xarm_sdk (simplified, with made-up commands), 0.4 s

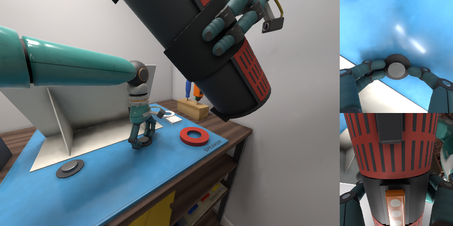R 419 -103 1107, -1 71 -71, -100 -1 1, 104, tips 0 -61 146, 12 60 147, -12 60 147. L 561 20 815, 0 -2 -100, -89 45 -1, 43, tips 0 31 129, 12 -29 130, -12 -29 130. Base. Head -9 23. Camera 200 -15 1075, 91 -15 -39, -16 -99 0
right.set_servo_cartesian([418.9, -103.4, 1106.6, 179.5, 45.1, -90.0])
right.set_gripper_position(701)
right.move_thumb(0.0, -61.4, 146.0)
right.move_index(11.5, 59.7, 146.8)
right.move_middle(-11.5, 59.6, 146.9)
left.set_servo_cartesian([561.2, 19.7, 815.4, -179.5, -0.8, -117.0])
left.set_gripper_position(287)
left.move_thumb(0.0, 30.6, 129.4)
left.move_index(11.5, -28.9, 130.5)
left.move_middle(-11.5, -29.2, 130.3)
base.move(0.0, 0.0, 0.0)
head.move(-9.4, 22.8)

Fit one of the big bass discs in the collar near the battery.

right.set_servo_cartesian([418.5, -103.9, 1109.1, 179.5, 45.0, -89.9])
right.set_gripper_position(600)
right.move_thumb(0.0, -25.9, 145.5)
right.move_index(11.5, 29.7, 147.3)
right.move_middle(-11.5, 30.6, 147.4)
left.set_servo_cartesian([560.4, 19.8, 814.1, -179.5, -0.8, -117.0])
left.set_gripper_position(193)
left.move_thumb(0.0, 24.6, 129.4)
left.move_index(11.5, -20.8, 130.4)
left.move_middle(-11.5, -21.2, 130.3)
base.move(0.2, -0.1, 0.0)
